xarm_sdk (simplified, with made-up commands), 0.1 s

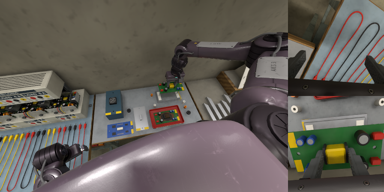R 470 -394 150, 0 0 -100, 25 97 0, 43. L 278 289 132, 10 15 -98, -18 97 13, 110. Base. Camera 118 -29 747, 49 -21 -85, -39 -92 0
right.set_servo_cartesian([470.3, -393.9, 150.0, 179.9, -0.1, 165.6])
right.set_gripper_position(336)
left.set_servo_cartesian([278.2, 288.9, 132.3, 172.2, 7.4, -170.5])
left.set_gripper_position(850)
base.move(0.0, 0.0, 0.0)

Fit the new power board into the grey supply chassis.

right.set_servo_cartesian([470.8, -393.5, 145.9, 180.0, -0.1, 165.6])
right.set_gripper_position(274)
left.set_servo_cartesian([278.3, 289.2, 132.2, 172.2, 7.4, -170.5])
